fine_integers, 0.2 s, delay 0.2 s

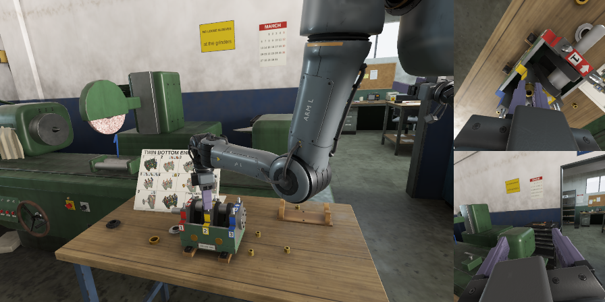R 535 -207 1333, 97 16 19, 14 -98 10, 80. L 371 521 977, -1 1 -100, 97 25 -1, 16. Base. Camera -355 419 1370, 96 3 -28, 2 -100 -5
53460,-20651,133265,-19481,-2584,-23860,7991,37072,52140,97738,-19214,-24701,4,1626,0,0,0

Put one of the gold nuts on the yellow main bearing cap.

53483,-20666,133288,-19478,-2586,-23862,7991,37178,52049,97479,-20442,-23715,-24,0,2,-3,-2
